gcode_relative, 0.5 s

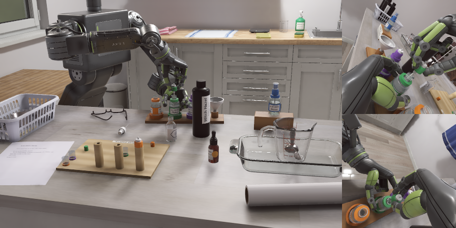R 527 -134 132, 0 1 -100, 29 96 1, 13, tips 15 32 124, 24 59 126, 6 62 125, -10 43 56, -22 42 51. L 526 -131 62, 41 -88 -25, -91 -42 0, 50, tips 15 -14 125, 24 -79 126, 6 -79 126, -10 -40 66, -21 -39 59. Base. Camera 1337 -1301 512, -55 77 -32, 82 57 -3

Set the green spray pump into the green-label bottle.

T1 G91 G1 X-0.6 Y0.2 Z-3.8 A0.0 B0.0 C0.0 S0.0
T1 M100 (index) -0.4 -1.0 -0.8
T2 G91 G1 X0.0 Y0.0 Z0.0 A0.0 B0.0 C0.0 S50.8
T2 M100 (middle) 0.0 0.9 -0.8
